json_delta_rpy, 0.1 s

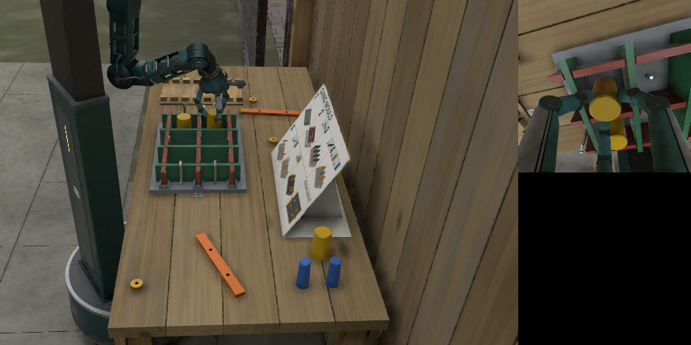R 282 -131 103, 0 0 -100, -96 -28 0, 40, tips 0 -28 152, 25 15 152, -24 14 152. Base. Camera -591 -1558 1054, 49 65 -58, 82 -58 5

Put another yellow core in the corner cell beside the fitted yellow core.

{"arm": {"position": {"x": -0.1, "y": 0.0, "z": -3.8}, "grip": 0.17}}
